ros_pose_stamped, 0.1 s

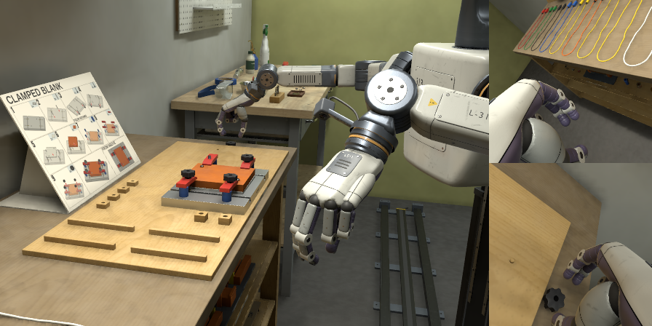R 423 -716 52, 3 -2 -100, 88 -47 4, 45, tips 15 17 124, 24 77 125, 6 77 125, -10 40 66, -21 39 59. L 505 413 166, 4 0 -100, -85 -53 -4, 32, tips 15 -23 124, 23 -70 126, 6 -70 125, -10 -40 66, -22 -39 59. Base. Camera 752 1081 494, -20 -94 -29, -98 20 3
right_pose: {position: {x: 0.4229, y: -0.7165, z: 0.0519}, orientation: {x: 0.858, y: 0.513, z: 0.008, w: 0.016}}
right_gripper: {position: 0.0453}
right_thumb: {thumb_x: 0.0151, thumb_y: 0.0168, thumb_z: 0.1241}
right_index: {index_x: 0.0237, index_y: 0.0770, index_z: 0.1254}
right_middle: {middle_x: 0.0064, middle_y: 0.0771, middle_z: 0.1254}
right_ring: {ring_x: -0.0098, ring_y: 0.0403, ring_z: 0.0659}
right_little: {little_x: -0.0210, little_y: 0.0392, little_z: 0.0594}
left_pose: {position: {x: 0.5049, y: 0.4129, z: 0.1663}, orientation: {x: -0.874, y: 0.486, z: -0.017, w: 0.011}}
left_gripper: {position: 0.0321}
left_thumb: {thumb_x: 0.0148, thumb_y: -0.0233, thumb_z: 0.1245}
left_index: {index_x: 0.0235, index_y: -0.0704, index_z: 0.1258}
left_middle: {middle_x: 0.0062, middle_y: -0.0703, middle_z: 0.1254}
left_ring: {ring_x: -0.0100, ring_y: -0.0402, ring_z: 0.0657}
left_little: {little_x: -0.0216, little_y: -0.0394, little_z: 0.0595}
base: {forward: 0.0000, left: 0.0000, turn_left: 0.000}

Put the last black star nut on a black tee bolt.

right_pose: {position: {x: 0.4240, y: -0.7164, z: 0.0289}, orientation: {x: 0.853, y: 0.522, z: 0.012, w: 0.018}}
right_gripper: {position: 0.0456}
right_thumb: {thumb_x: 0.0152, thumb_y: 0.0165, thumb_z: 0.1242}
right_index: {index_x: 0.0236, index_y: 0.0771, index_z: 0.1254}
right_middle: {middle_x: 0.0061, middle_y: 0.0772, middle_z: 0.1252}
right_ring: {ring_x: -0.0098, ring_y: 0.0399, ring_z: 0.0663}
right_little: {little_x: -0.0216, little_y: 0.0393, little_z: 0.0590}
left_pose: {position: {x: 0.5049, y: 0.4128, z: 0.1663}, orientation: {x: -0.874, y: 0.486, z: -0.017, w: 0.011}}
left_gripper: {position: 0.0317}
left_thumb: {thumb_x: 0.0150, thumb_y: -0.0233, thumb_z: 0.1245}
left_middle: {middle_x: 0.0062, middle_y: -0.0703, middle_z: 0.1255}
left_ring: {ring_x: -0.0100, ring_y: -0.0402, ring_z: 0.0658}
left_little: {little_x: -0.0215, little_y: -0.0396, little_z: 0.0588}
